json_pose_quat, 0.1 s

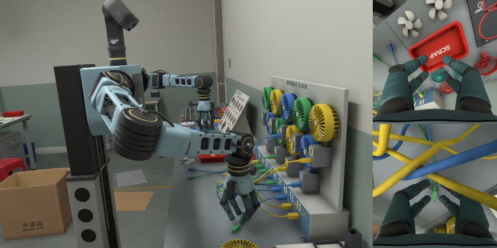R 429 -306 838, 1 0 -100, 75 -66 0, 17, tips 19 -16 132, 19 17 131, -19 17 131, -19 -16 131. L 377 320 964, 0 0 -100, 48 88 0, 26, tips 18 21 131, 19 -21 131, -19 -21 131, -19 21 131. Base. Camera 304 -1063 1288, -2 98 -22, 100 0 -7
{"right": {"position": [0.429, -0.306, 0.838], "rotation": [0.000, -0.912, -0.410, -0.004], "gripper": 0.017, "thumb": [0.019, -0.016, 0.132], "index": [0.019, 0.017, 0.131], "middle": [-0.019, 0.017, 0.131], "ring": [-0.019, -0.016, 0.131]}, "left": {"position": [0.377, 0.320, 0.964], "rotation": [0.001, 0.249, 0.969, 0.002], "gripper": 0.026, "thumb": [0.018, 0.021, 0.131], "index": [0.019, -0.021, 0.131], "middle": [-0.019, -0.021, 0.131], "ring": [-0.019, 0.021, 0.131]}, "base": [0.000, 0.000, 0.000]}

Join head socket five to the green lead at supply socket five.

{"right": {"position": [0.430, -0.305, 0.820], "rotation": [-0.001, -0.914, -0.406, 0.000], "gripper": 0.015, "thumb": [0.019, -0.013, 0.132], "index": [0.019, 0.014, 0.131], "middle": [-0.019, 0.014, 0.131], "ring": [-0.019, -0.015, 0.131]}}
